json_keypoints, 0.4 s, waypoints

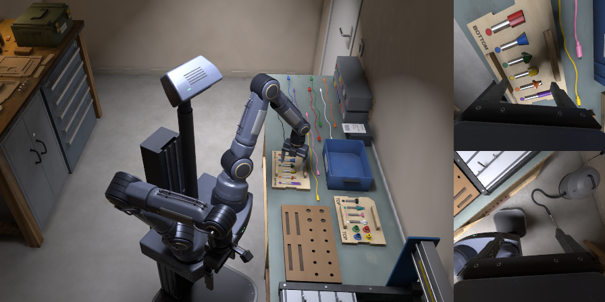R 312 -318 358, 0 0 -100, 0 -100 0, 110. L 194 500 78, -4 -6 -100, 100 4 -4, 90. Base. Camera 686 -892 1426, -39 64 -66, 85 52 0
{"right": {"points": [311.9, -317.9, 477.7, 311.7, -252.8, 357.7, 311.6, -382.8, 357.7]}, "left": {"points": [198.4, 506.6, 198.0, 249.1, 501.8, 76.2, 139.2, 497.4, 80.4]}, "base": [0.0, 0.0, 0.000]}

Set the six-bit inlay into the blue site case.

{"right": {"points": [312.6, -317.8, 477.6, 312.5, -252.7, 357.6, 312.4, -382.7, 357.5]}, "left": {"points": [181.6, 521.5, 204.1, 231.4, 543.8, 83.9, 131.5, 497.7, 84.4]}}
